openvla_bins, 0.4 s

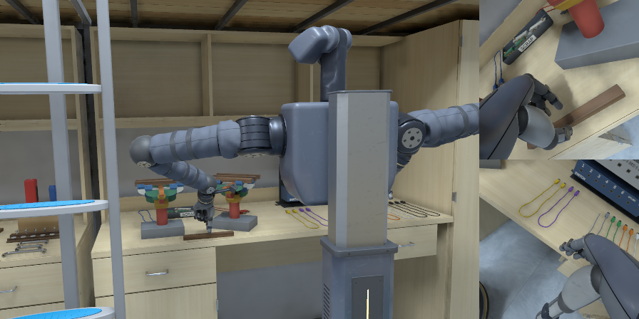R 538 140 1506, -16 98 -10, -40 3 91, 96, tips 15 -12 123, 21 106 124, 4 106 125, -13 107 122, -28 104 102. L -122 270 1531, 2 99 11, 22 11 -97, 16, tips 15 -25 125, 15 -69 125, 7 -43 74, -10 -40 66, -22 -39 59. Base. Camera 478, -2 -99 -11

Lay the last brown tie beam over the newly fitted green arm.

128 128 128 128 128 128 255 128 128 128 128 128 128 128 128 128 128 128 128 128 128 128 128 142 129 128 128 128 18 128 122 128 128 133 128 128 128 128 128 128 128 128 128 128 128 128 128
